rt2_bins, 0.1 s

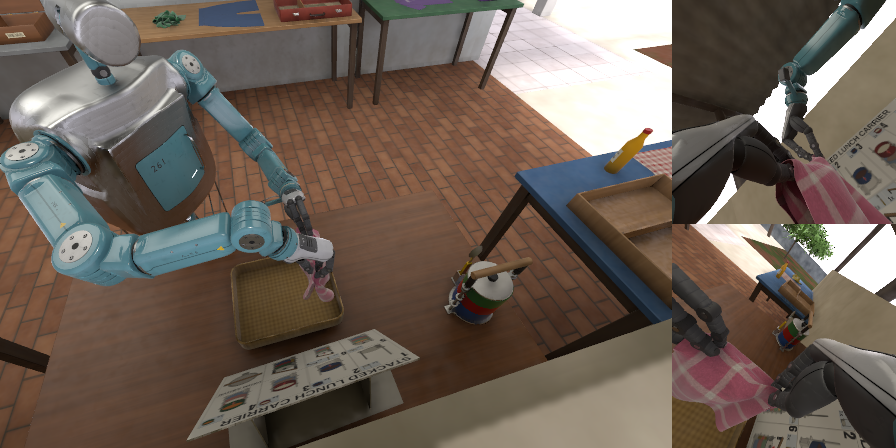R 670 -175 1066, 0 0 -100, 88 47 0, 0, tips 16 34 124, 22 48 125, 3 46 125. L 604 -87 1063, 67 -64 -37, -27 26 -93, 0, tips 14 -37 126, 21 -50 126, 6 -52 127. Base. Camera 824 -481 1664, -21 58 -79, 94 35 1

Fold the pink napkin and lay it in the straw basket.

0 128 128 128 128 128 128 255 128 128 128 128 128 128 128 128 128 128 128 128 128 128 128 255 128 128 128 128 128 128 128 128 128 128 128 128
